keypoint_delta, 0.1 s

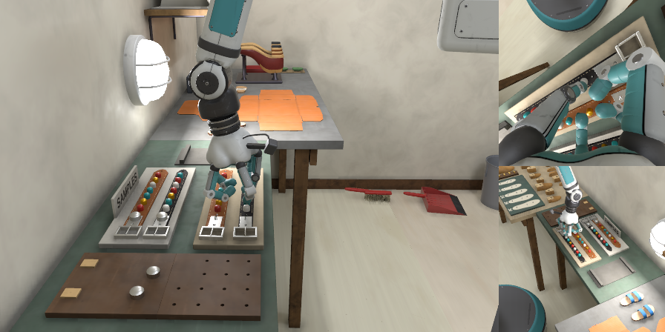R -10 400 759, 24 97 0, -97 24 2, 20, tips 0 0 146, 26 -8 108, 16 22 108, -16 22 108, -26 -8 108. Base. Camera 437, 0 40 92, 100 1 0

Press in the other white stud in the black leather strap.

R500516501505499499496501499t500500500i500500500m500500500r500500500l500500500 B500500500
